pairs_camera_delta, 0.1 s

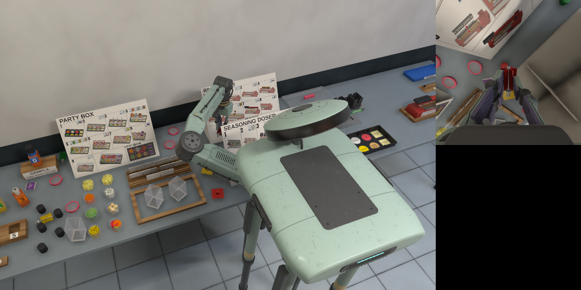R 20 -92 1684, -1 70 72, 89 33 -31, 18. Base. Camera 2107, 0 -69 -72

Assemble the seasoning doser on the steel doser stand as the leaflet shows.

position x=+52 y=-17 z=+3 rotation rx=+0.8 ry=-5.5 rz=-6.1 grip=-2 | base forward=+0 left=+0 turn_left=+0.0
